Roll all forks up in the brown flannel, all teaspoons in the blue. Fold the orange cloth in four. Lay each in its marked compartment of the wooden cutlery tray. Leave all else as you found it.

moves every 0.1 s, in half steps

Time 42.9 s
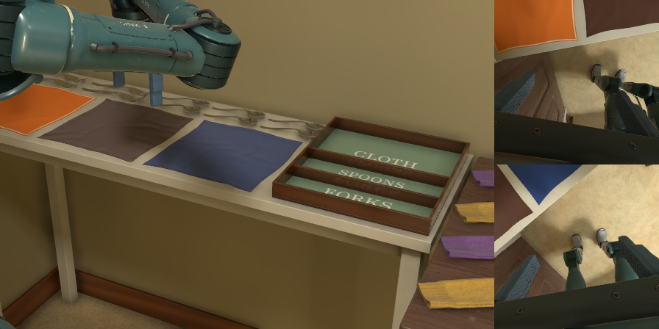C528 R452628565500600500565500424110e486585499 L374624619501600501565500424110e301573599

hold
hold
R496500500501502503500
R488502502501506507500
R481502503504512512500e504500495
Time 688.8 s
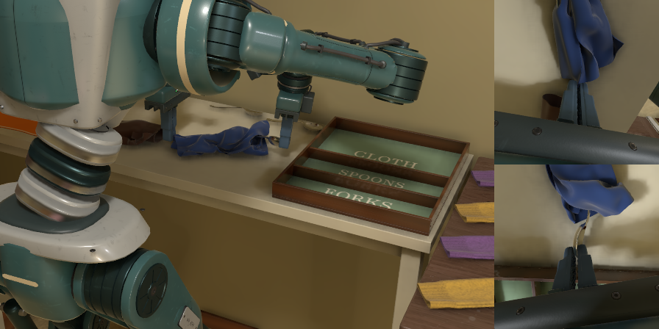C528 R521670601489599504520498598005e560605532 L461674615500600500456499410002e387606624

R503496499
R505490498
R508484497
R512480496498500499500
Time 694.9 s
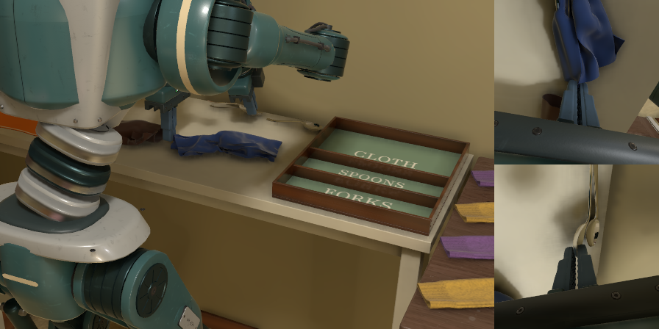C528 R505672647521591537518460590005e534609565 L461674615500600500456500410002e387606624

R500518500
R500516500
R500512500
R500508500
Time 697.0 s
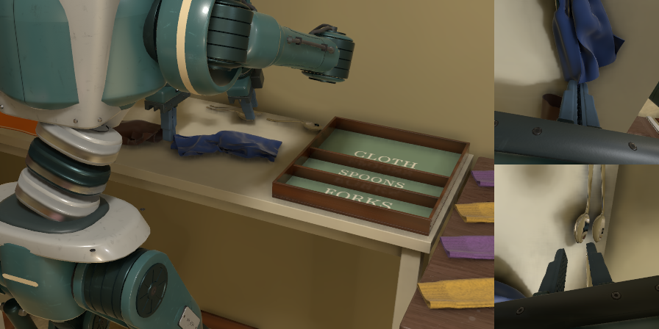C528 R505670644521591537518460590028e536609564 L461674615500600499456499410002e387606624

R498476484
R499484487
R500492494
hold
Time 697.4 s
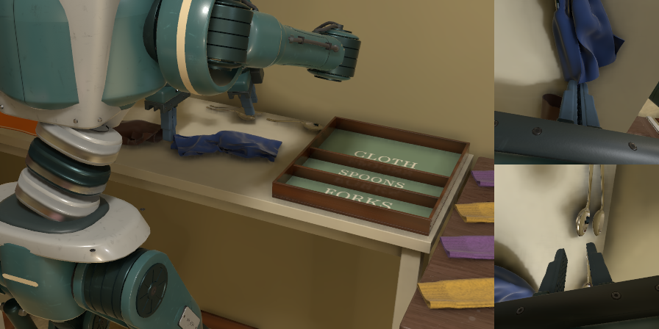C528 R504666642521591537518460590028e539607562 L461674615500600500456500410002e387606624

hold
hold
R500498494499504502500
R500496485500510504500
R500494474503516510500
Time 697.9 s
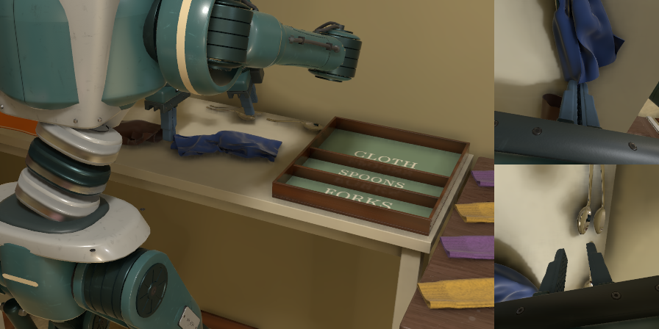C528 R504666640521591536521460589028e539608562 L461674615500600499456499410002e387606624

R499492465503522514497
R500490459503528519500
R497490454504530521500e528504468
R498488452504532521500
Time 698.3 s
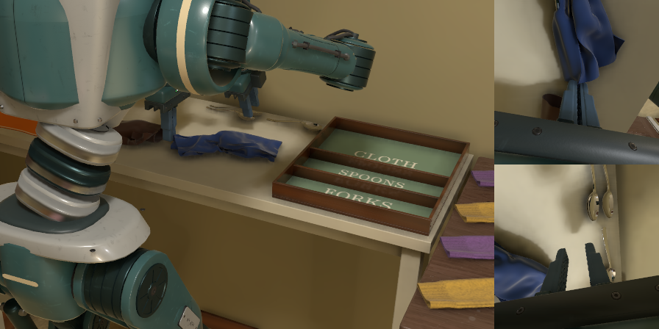C528 R504664631516592535544462581025e545609555 L461674615500600499456499410002e387606624

R498488452502532520500
R499488456501528518500
R498490462502524516500
R498494473502518512500
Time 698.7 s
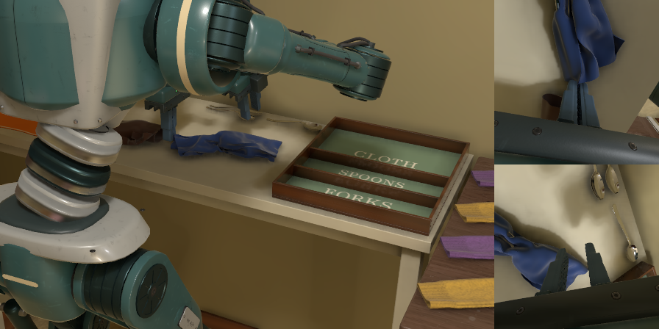C528 R504661623511593534563467570025e550611548 L461674615500600499456499410002e387606624

R499498482501512507500
R501498492500506504500
hold
hold
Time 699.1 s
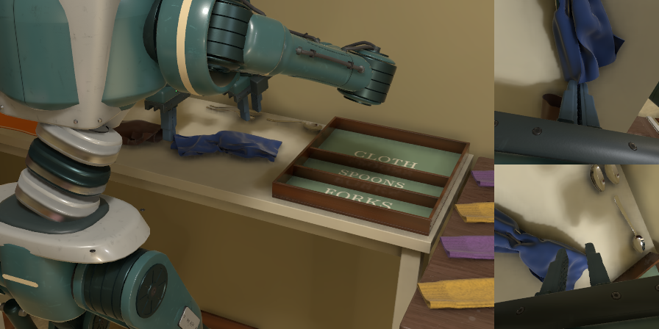C528 R504661619508594534570470565025e551611546 L461674615500600500456500410002e387606624

hold
R499500497500502500500
R498502495501506503500
R497502492502512505500
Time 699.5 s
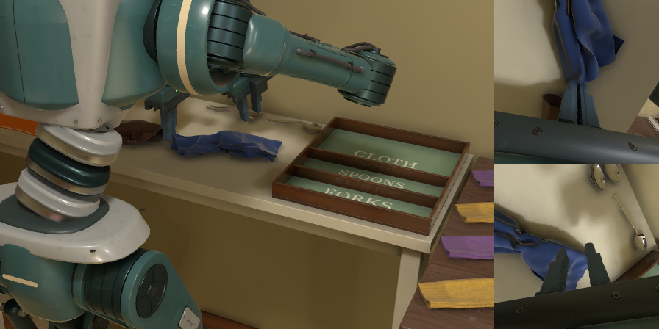C528 R503661618508594534573471562025e551612545 L461674615500600500456499410002e387606624

R496502490504518506500
R495502487505522509500
R494502482506526511500
R493504480506530511500
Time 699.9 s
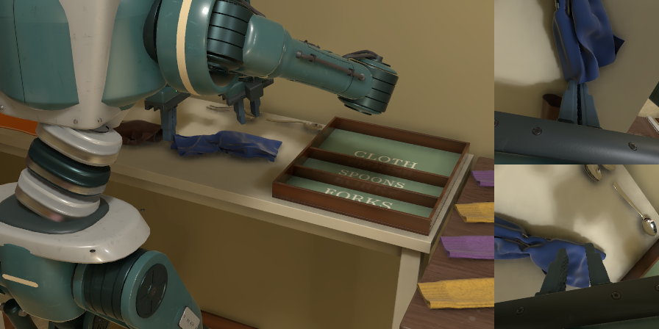C528 R502661615508593537585474547025e551614543 L461674615500600499456499410002e387606624

R493504480507532514500
R491502479507532514500
R491504479507534514500
R493504480507534514500
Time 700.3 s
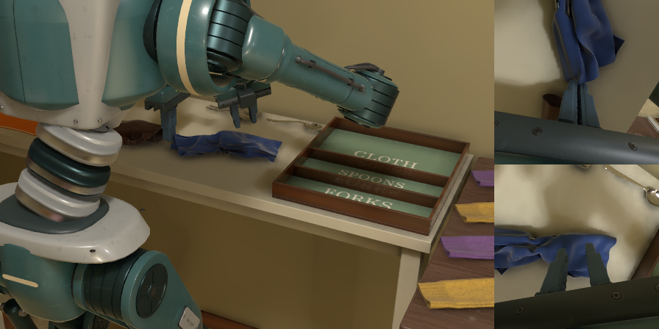C528 R500662611508592540596482522025e551618538 L461674615500600499456499410002e387606624

R493504480507532514500
R493502480506530511500
R492502482504528510500e501508487
R493504484504522510500
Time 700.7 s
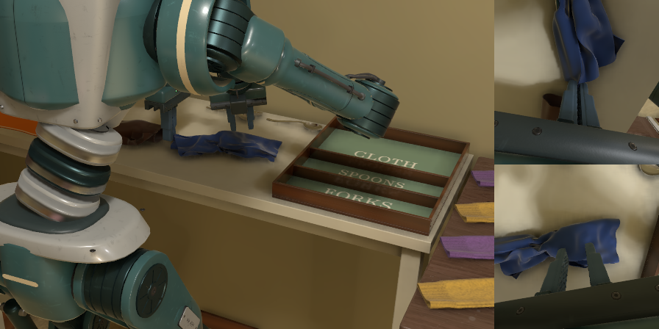C528 R499663606509590542600491500025e551621535 L461674616500600500456500410002e387606624

R496504488503518508500
R497502492504514506500
R498500495503510503500
R499500497
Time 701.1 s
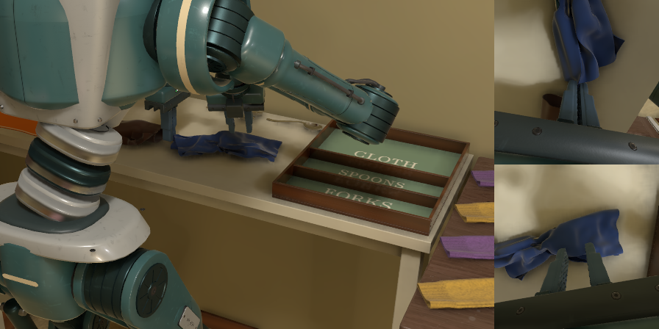C528 R498663605509590543599495490025e551623533 L461674615500600500456499410002e387606624

hold
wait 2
R500500500498498499500
R501500498498494499497
R501502498499490497500
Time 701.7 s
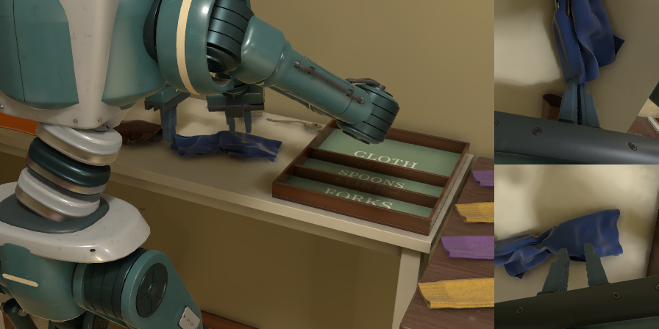C528 R498663604508590542600494493022e551623533 L461674615500600500456499410002e387606624

R502502496497486497500
R502504496495482496500
R502504496495480496500
R502504496493476495500
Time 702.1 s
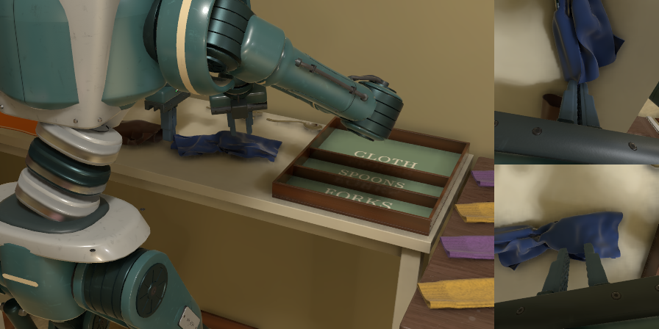C528 R499664604506591540599491507022e552621532 L461674615500600500456500410002e387606624

R504506495492472494500
R504506495492470494500
R502506494492470494500
R502508494492468494500
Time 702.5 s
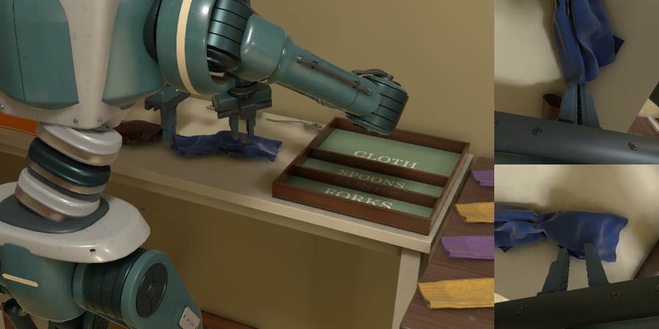C528 R499665603501594535594487531022e554618532 L461674615500600500456500410002e387606624

R502508494492466494497
R505506493490466492500
R503508493490466492500
R502508494490466494500
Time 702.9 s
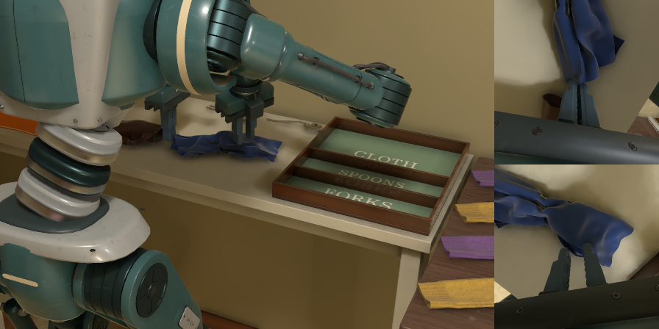C528 R500667601498596528582485555019e555616533 L461674615500600500456500410002e387606624

R502508494490466494500
R502508494490468494500
R503510493492470494500
R504510495492472494500
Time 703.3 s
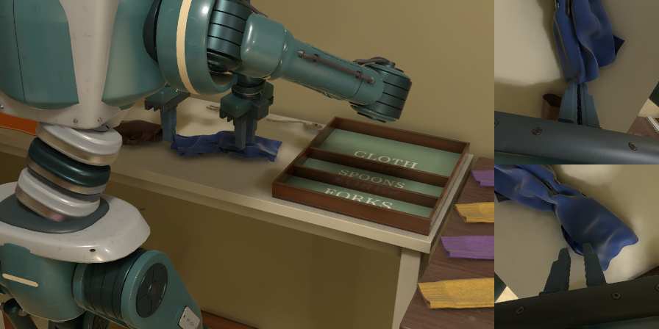C528 R500669600496598522568486572019e555614534 L461674615500600500456500410002e387606624

R503508497492474494497
R502508496493476495497
R500508496493480495500
R501508498493484495500
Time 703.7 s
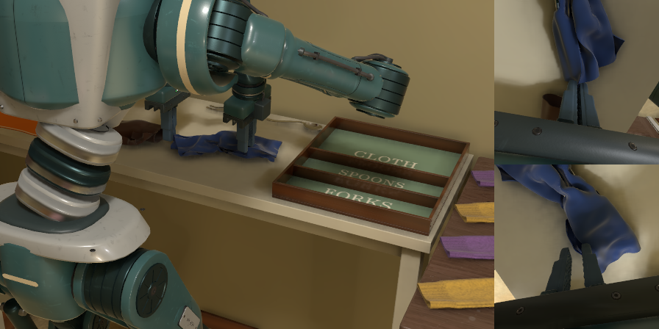C528 R501671599497599515551489585016e555613536 L461674615500600500456500410002e387606624

R501510498495488496500
R501510498496492498500
R500508500496496498500
R502510501496498498500
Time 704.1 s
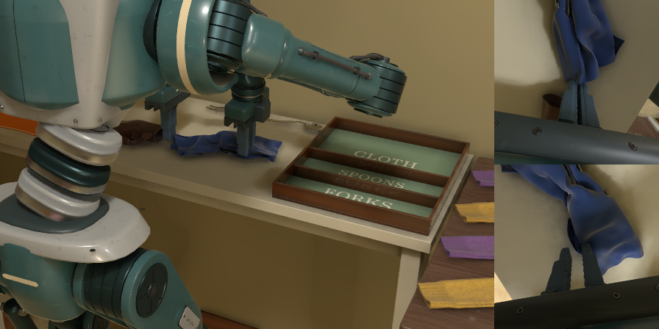C528 R501673599498599512546490588016e554613538 L461674615500600500456500410002e387606624

R502512501496498498500
R500514500496498498500
R499514502496498498500
R501512503
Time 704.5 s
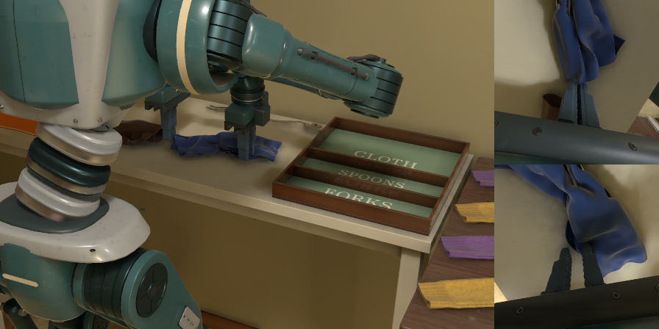C528 R501676599499600509545492589016e553614539 L461674615500600500456500410002e387606624

R502510501498498499500
R500508500
R500506500
hold
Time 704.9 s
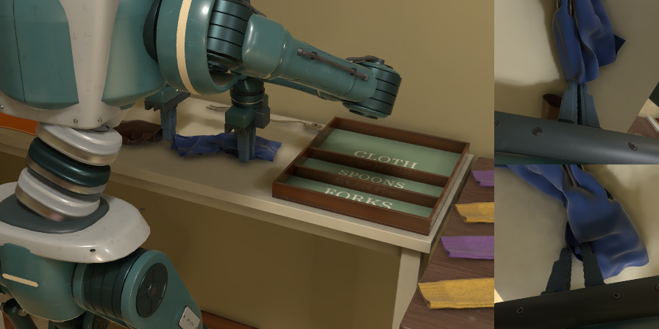C528 R501677599499600508544493589016e552615540 L461674615500600500456499410002e387606624

hold
R500502500498500499497
hold
R500500500500500500497
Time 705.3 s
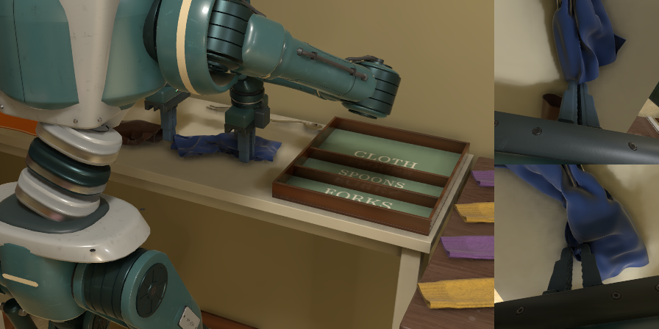C528 R501677599500600508544493589011e552615540 L461674615500600500456500410002e387606624

R500500500500500500497
R500500500500500500497
hold
R500500500500500500497
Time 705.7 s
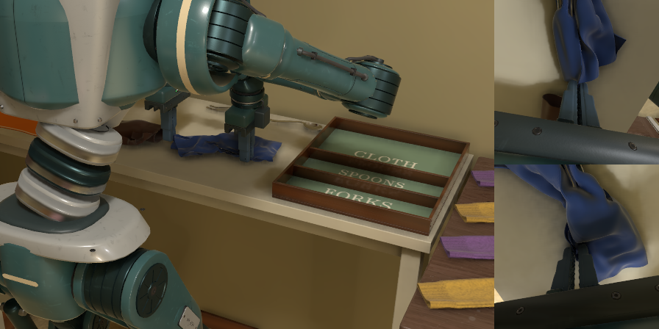C528 R501677599500600508544493589004e552615540 L461674615500600500456500410002e387606624

hold
hold
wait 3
R500496500
R500490500e505488504
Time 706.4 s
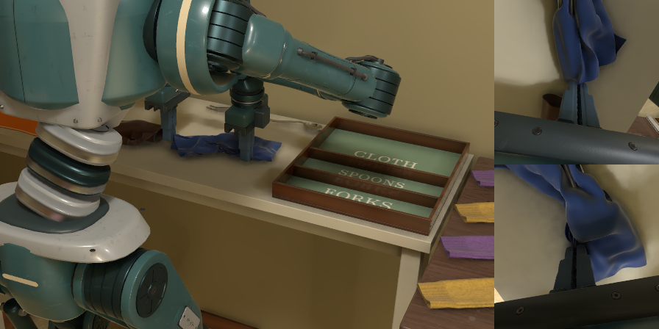C528 R501677599500600508544493590003e552615540 L461674615500600500456500410002e387606624

R501482503
R501478503
R499476502
R500476504
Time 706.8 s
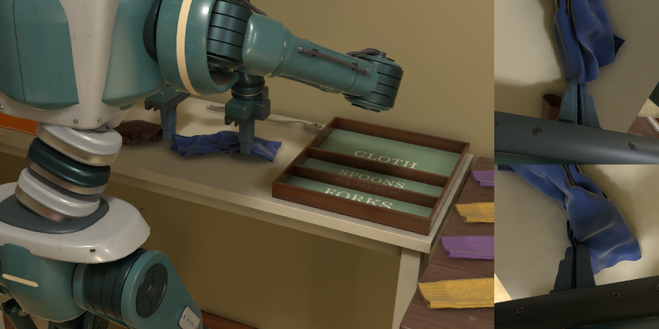C528 R501673600500600508544493590003e553612541 L461674615500600499456499410002e387606624

R498478510500496504500
R498478516503490510500
R498478521502488512500
R497478523503486514500
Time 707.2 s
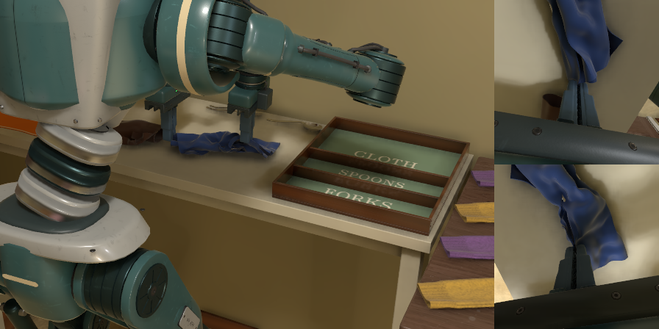C528 R501668603493599509539495592003e554610541 L461674615500600500456500410002e387606624

R497480523503486514500
R498482521503486514500
R497488518502488512500
R499492513501492507500
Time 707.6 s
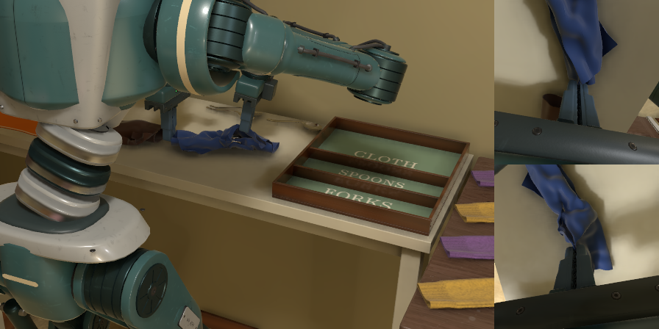C528 R500664608482598509530496595003e554609542 L461674615500600500456500410002e387606624

hold
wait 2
R500500500
hold
hold
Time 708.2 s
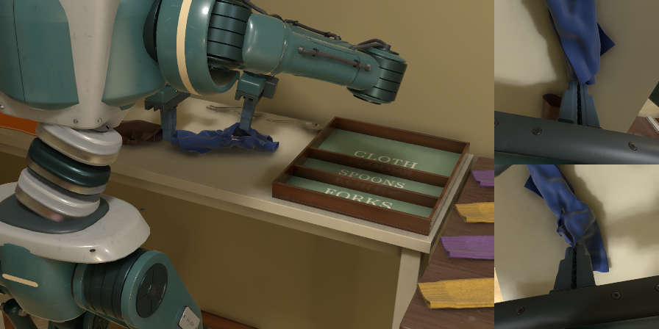C528 R500663608481598509528496596003e554609542 L461674615500600499456499410002e387606624

R500502504500498500500
R503504510499496502500
R506506518497492501500
R506508522497490503500
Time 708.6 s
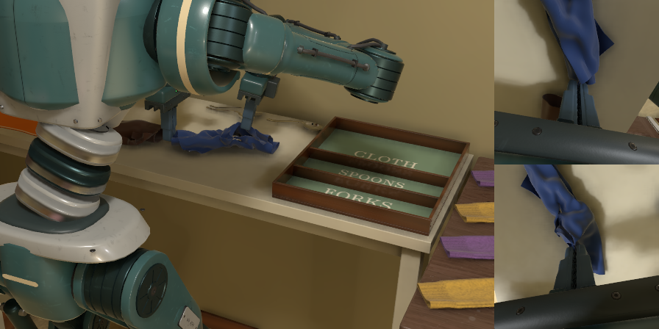C528 R501664611480598507524498597003e553609543 L461674615500600500456500410002e387606624

R505510524495490502500
R505512524495490502500
R506514522495490502500
R503516519494492504500
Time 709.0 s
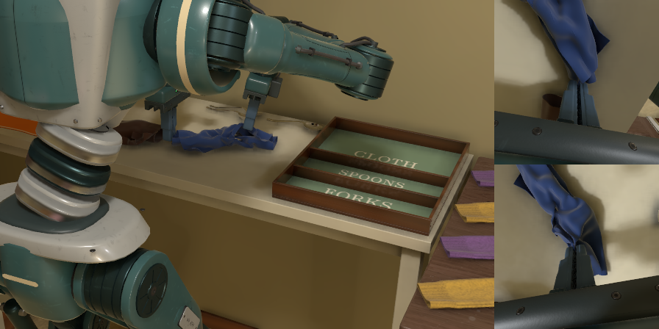C528 R502667616478597502518502598003e550610548 L461674615500600500456500410002e387606624

R502520520494492504500
R501524520493492506500
R501524518491492505500
R502522516491492505500
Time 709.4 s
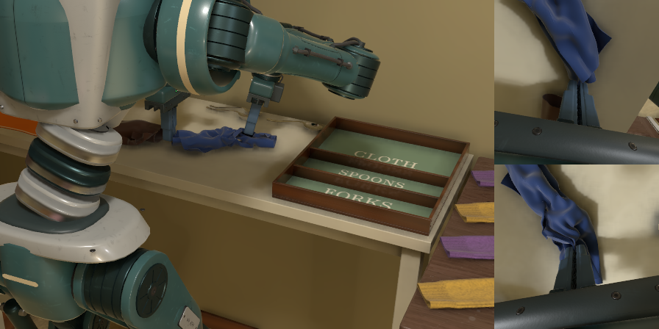C528 R502672620473596494510509599003e545611553 L461674615500600500456500410002e387606624

R501516513494494504500
R501510509
R500506504
R499502502500500500500
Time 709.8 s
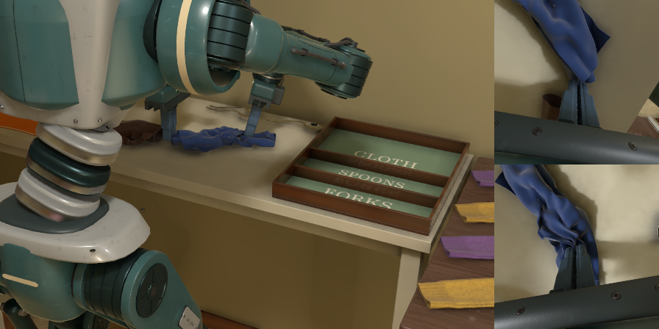C528 R502674622472596492508511599003e542612556 L461674615500600500456500410002e387606624

hold
hold
R502500501500500500506
R502498501498500499513
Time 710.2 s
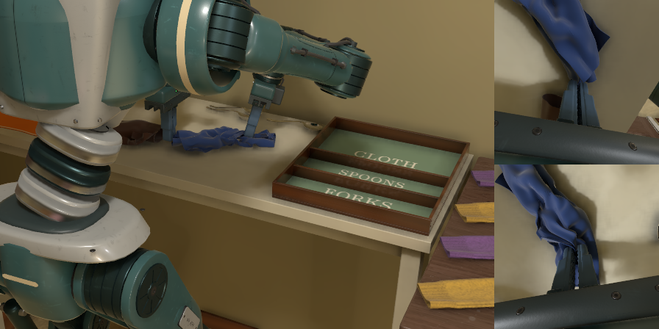C528 R503674622472596491508512599011e542612556 L461674615500600500456499410002e387606624

R501494503
R501492503500500500505
R500486500504500500500
R502478496507502499503
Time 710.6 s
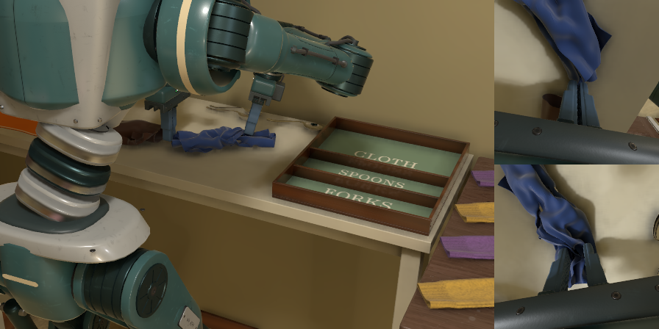C528 R503672622472596493509510599023e543612556 L461674615500600499456499410002e387606624

R502470496510504497500
R502466496514504497500
R502468496514504497500
R502476496512502498500
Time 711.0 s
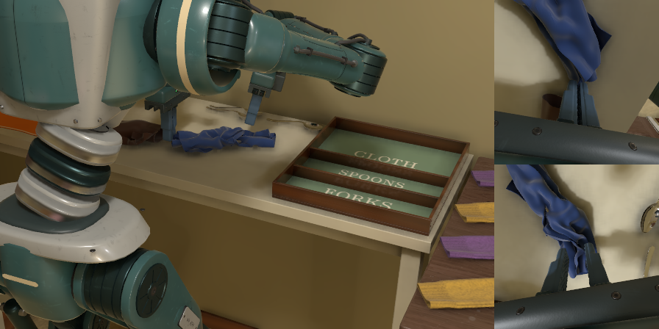C528 R503665621474597503512500599023e548609552 L461674615500600499456499410002e387606624

R501488498507500499500
R501496498503500499503
hold
hold
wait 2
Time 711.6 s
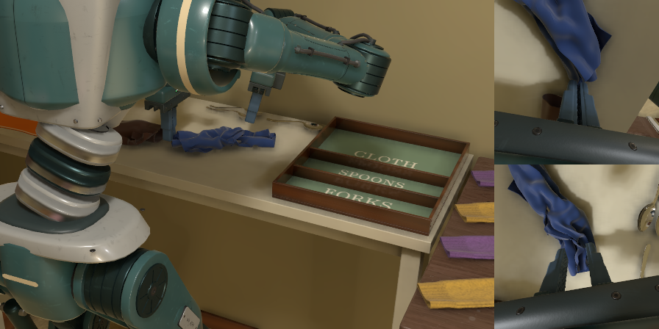C528 R503664621475597505512498599026e549609550 L461674615500600500456499410002e387606624

R500502496504500502500
R503502488510500502504
R505504478516500504500
R505504472521500506504
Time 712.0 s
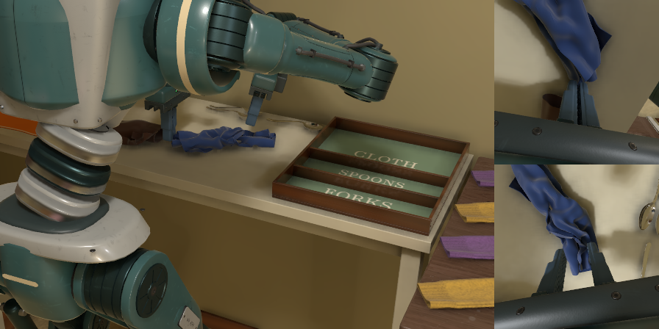C528 R504664618473596512512491599030e552610545 L461674615500600499456499410002e387606624

R506502470524500505500e533498436
R506502470522500505500
R504502476517498505500
R503502486513498505500
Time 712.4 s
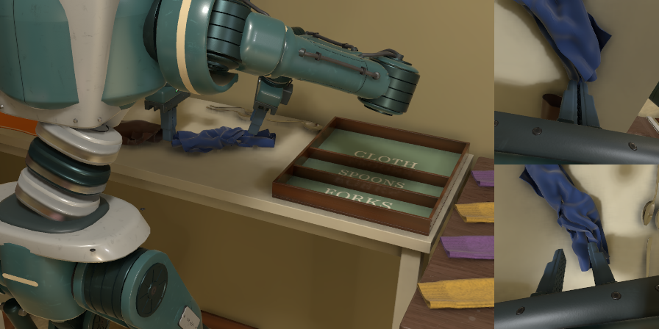C528 R505665612470591527512476596032e558610532 L461674615500600500456500410002e387606624

R501502492
R501500498502500501503
hold
R500500500
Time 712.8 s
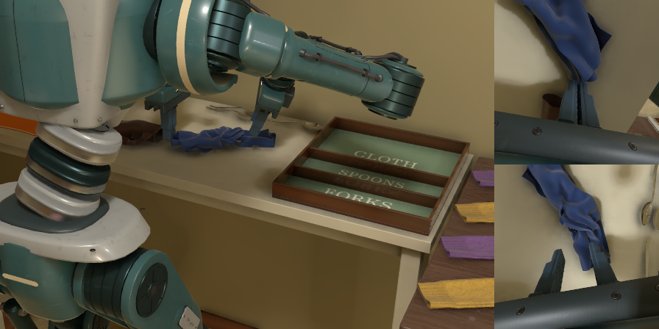C528 R505665612468590530512473595035e559610529 L460674615500600499456499410002e387606624

hold
hold
R505502504497498497507
R510504508492496493514
R514506514489494489500
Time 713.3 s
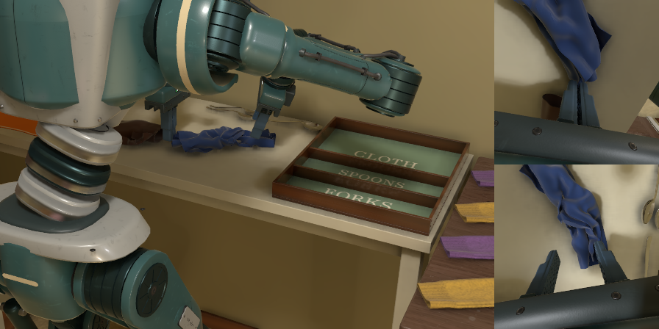C528 R507665613471592526509476597049e558610531 L461674615500600500456500410002e387606624

R520508519487494484507
R521510522485492483500
R520512521485492483506
R515512515487494484500
